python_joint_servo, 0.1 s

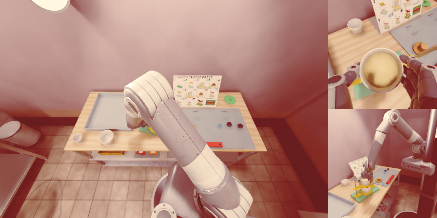R joints -65 48 -1 111 121 -46 68, 438 397 171, 60 -18 -78, -29 -96 0, 100, tips 0 -64 176, 30 53 178, 0 59 178, -30 55 178. Torso joints 943. Base. Head 19 55. Camera 8 181 981, 54 19 -82, 33 -94 0
arm.servo_j([-1.143, 0.835, -0.020, 1.931, 2.103, -0.807, 1.191])
arm.gripper.move(0.100)
arm.move_thumb(0.000, -0.064, 0.176)
arm.move_index(0.030, 0.053, 0.178)
arm.move_middle(0.000, 0.059, 0.178)
arm.move_ring(-0.030, 0.055, 0.178)
torso.move(0.943)
base.move(0.000, 0.000, 0.000)
head.move(0.339, 0.966)

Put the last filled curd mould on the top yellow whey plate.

arm.servo_j([-1.143, 0.837, -0.021, 1.933, 2.098, -0.803, 1.195])
arm.gripper.move(0.085)
arm.move_thumb(0.000, -0.056, 0.178)
arm.move_index(0.030, 0.060, 0.180)
arm.move_middle(0.000, 0.055, 0.180)
arm.move_ring(-0.030, 0.062, 0.179)
